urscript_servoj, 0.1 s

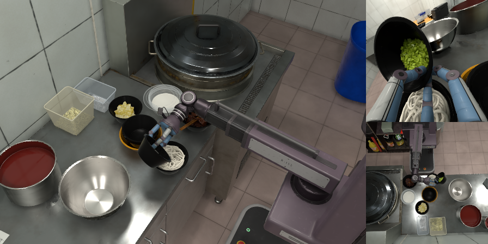R joints 5 59 80 73 -88 54, 657 185 131, 12 95 -30, 56 -31 -77, 0, tips 0 -10 146, 7 4 145, -4 4 146. Torso joints 523. Camera 167 922 1256, 30 -60 -74, -87 -50 5
servoj([0.0832, 0.059, 0.080, 1.2704, -1.5301, 0.9492])
rq_move(255)
set_thumb([0.000, -0.010, 0.146])
set_index([0.007, 0.004, 0.145])
set_middle([-0.004, 0.004, 0.146])
set_torso([0.523])

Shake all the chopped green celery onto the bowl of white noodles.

servoj([0.0896, 0.060, 0.081, 1.2910, -1.5147, 0.8450])
set_thumb([0.000, 0.004, 0.139])
set_index([-0.005, -0.003, 0.136])
set_middle([0.011, -0.006, 0.135])
